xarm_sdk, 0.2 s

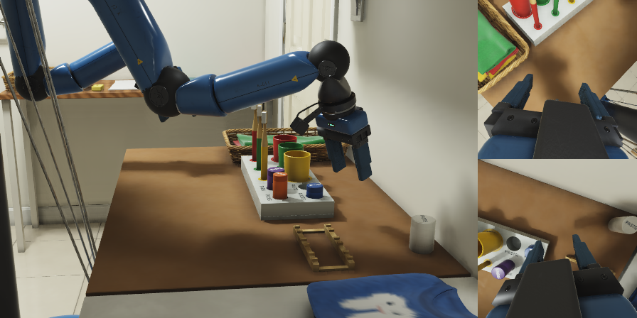R 447 -598 112, 32 -1 -95, -1 -100 1, 59. L 377 -58 141, 8 -57 -82, -99 -15 1, 94. Base. Camera -384 -1379 447, 56 78 -27, 81 -58 0
right.set_servo_cartesian([447.4, -598.4, 111.9, 179.7, -18.6, -0.6])
right.set_gripper_position(536)
left.set_servo_cartesian([376.8, -58.2, 140.6, 179.6, -34.9, -81.0])
left.set_gripper_position(848)
base.move(0.0, 0.0, 0.0)

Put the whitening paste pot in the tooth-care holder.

right.set_servo_cartesian([448.8, -628.5, 110.5, 179.8, -19.3, -9.2])
left.set_servo_cartesian([376.7, -58.1, 140.7, 179.6, -34.9, -81.0])
base.move(-0.2, -0.1, 0.0)
